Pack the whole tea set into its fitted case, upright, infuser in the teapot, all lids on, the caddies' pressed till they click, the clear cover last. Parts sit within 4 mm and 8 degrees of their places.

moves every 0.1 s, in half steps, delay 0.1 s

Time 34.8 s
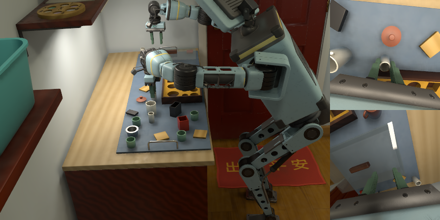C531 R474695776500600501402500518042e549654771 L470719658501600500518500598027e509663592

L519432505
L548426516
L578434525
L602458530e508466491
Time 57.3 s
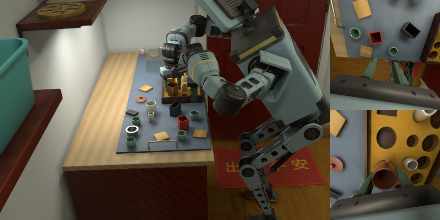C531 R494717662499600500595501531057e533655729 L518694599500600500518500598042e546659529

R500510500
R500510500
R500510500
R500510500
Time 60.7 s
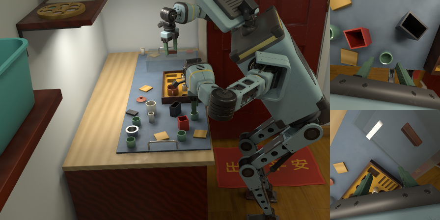C531 R494695741500600501559499581071e557651779 L519714608500600501518499598062e540665533

R499488625500470500500e539500533
R500492615500474500500
R500500598502478499500
R499510572503482501500
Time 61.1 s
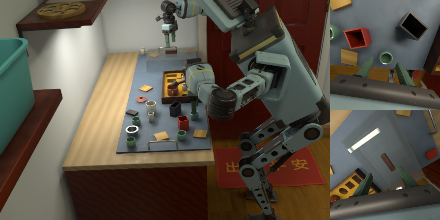C531 R495693766501600500542499591071e566653787 L519714608500600501518499598062e540665533

R499516544503488501500
R500512521
hold
R499500498500500500500
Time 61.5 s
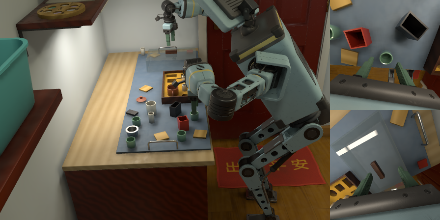C531 R495695775501600501535498594071e568655789 L519714608500600501518499598062e540665533

R499500498
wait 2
R500500500 L497512504
L492522507
L493528504e494502506
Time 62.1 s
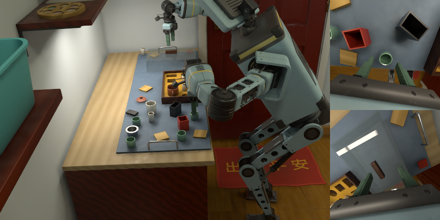C531 R495695775501600501535498594071e568655789 L519716608500600501518499598062e539665533

L495528503
L498522501
L500516500
hold
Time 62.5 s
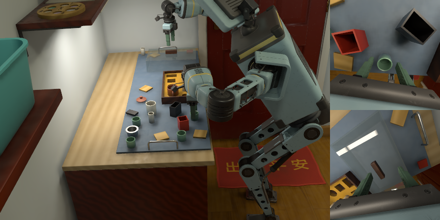C531 R495695775501600501535498594071e568655789 L518721609500600501518499598062e539666534

L500502500
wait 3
L500500500498500501460
L500500500498500501460
L500500500500500500460
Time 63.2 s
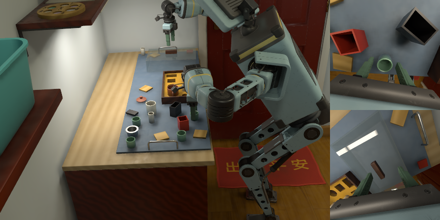C531 R495695775501600501535498594071e568655789 L518721609500600500518500598059e538667534

L500500500502500499460
L500500500500500500490
L500500500500500500490
L500500500500500500490
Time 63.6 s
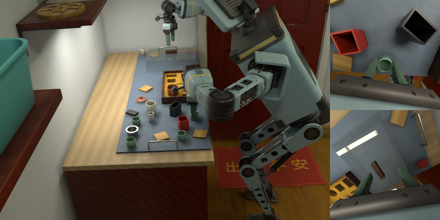C531 R495695775501600501535498594071e568655789 L518721609500600500518500598039e538667534

L500500500
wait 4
L501488502
L501472506
L501454518
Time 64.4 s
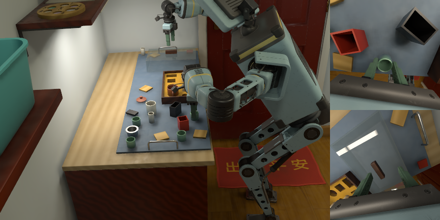C531 R495695775501600501535498594071e568655789 L518721609500600500518500598039e538666534

L502442536
L504448571
L506460600e430460588
L506476616e426466606
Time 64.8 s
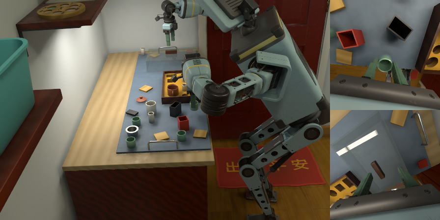C531 R495695775501600501535498594071e568655789 L518710617499600500518500598039e532661541

L508486620e435472612
L509492621e444478617
L509496621e455482620
L508500620502500499500e466488618
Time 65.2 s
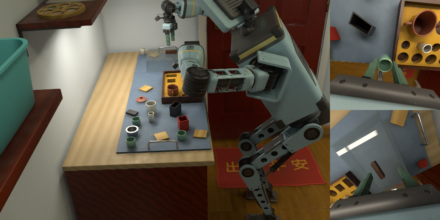C531 R495695775501600501535498594071e568655789 L520706643500600500518500598039e517655565

L506506612
L504522589
L504534560
L501532530
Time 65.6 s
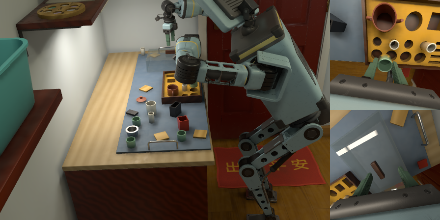C531 R495695775501600501535498594071e568655789 L522708666501600500518500598039e511654589

L500522509
L499512503
L500504500
hold
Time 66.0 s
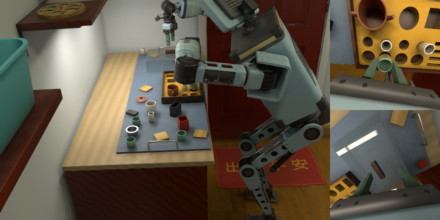C531 R495695775501600501535498594071e568655789 L522713670500600501518499598039e510657593

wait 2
L500502500
L500504500
L500508500
L500510500
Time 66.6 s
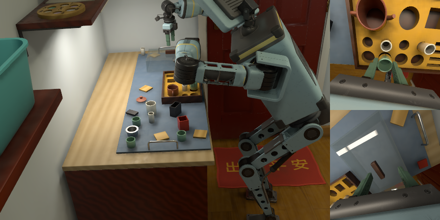C531 R495695775501600501535498594071e568655789 L522713670501600501518499598039e510657593

L500512500
L500512500
L502510499
L502510499
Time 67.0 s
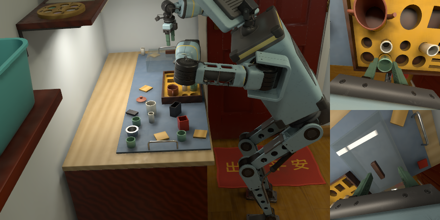C531 R495695775501600501535498594071e568655789 L522716670501600501518499598039e510658593

L500512500
L500512500
L500512500
L500510500
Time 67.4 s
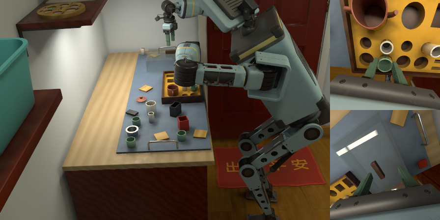C531 R495695775501600501535498594071e568655789 L522718670500600501518499598039e510660593

L500508500
hold
hold
L500500500
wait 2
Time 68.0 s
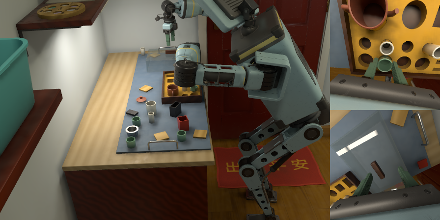C531 R495695775501600501535498594071e568655789 L522719670500600501518499598039e510660593

hold
L500500500500500500515
hold
hold
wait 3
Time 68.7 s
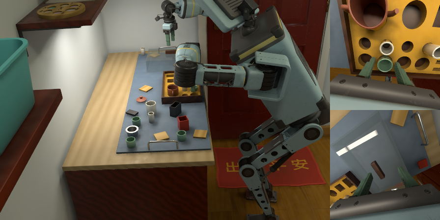C531 R495695775501600501535498594071e568655789 L522719670500600501518499598054e510660593

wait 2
L497486499500500500517
L493468495
L479448482500502500500
L461438467500504500500
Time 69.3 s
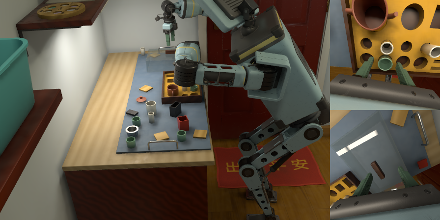C531 R495695775501600501535498594071e568655789 L521716670500600501518499598070e510659592

L433448446500504500500
L414466429500504500500
L402480420500506500500e515496429
L399488419498506501500
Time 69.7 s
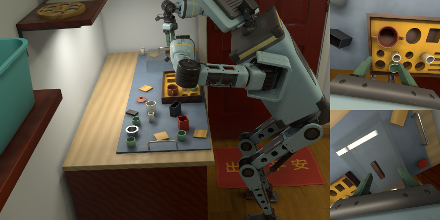C531 R495695775501600501535499594071e568655789 L508706659500600501521499598071e512656581

L399490419498506501500
L401494418500506500500
L401494418501506502500
L403498422499506503500
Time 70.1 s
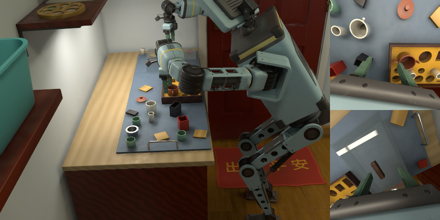C531 R495695775501600501535499594071e568655789 L486703641501600501526499597071e515657569

L419508433e503502489
L440518451498504501500
L464520472
L484520488
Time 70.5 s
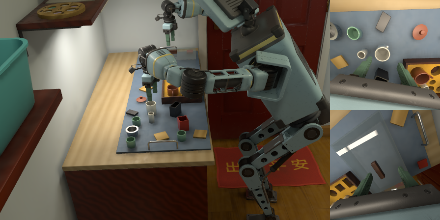C531 R495695775501600501535498594071e568654789 L470704628500600500528500596071e516659566

L496512497
hold
hold
hold
